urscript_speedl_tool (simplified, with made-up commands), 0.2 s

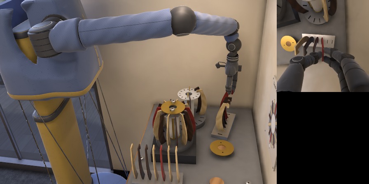R 431 843 1373, -2 100 -4, 45 5 89, 0, tips 0 -11 176, 15 10 178, -15 10 178. Base. Camera 1071, -5 51 86, 100 10 0

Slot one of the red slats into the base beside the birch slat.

speedl(in_tool([0.000, -0.001, -0.023, 0.00, 0.00, 0.00]), a=5)
rq_move(254)
set_thumb([0.000, 0.000, 0.000])
set_index([0.000, 0.000, 0.000])
set_middle([0.000, 0.000, 0.000])
set_base([0.000, 0.000, 0.00])
